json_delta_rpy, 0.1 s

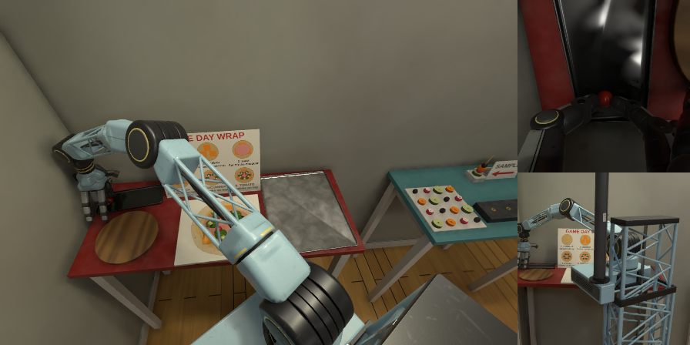R 922 278 27, 2 -1 -100, -85 53 -3, 13, tips 0 -17 176, 30 118 163, 0 19 178, -30 113 166. Base. Camera 4 154 840, 56 -43 -71, -60 -80 0

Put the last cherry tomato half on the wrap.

{"arm": {"position": {"x": -0.1, "y": 0.0, "z": 7.0}, "grip": 0.00}}
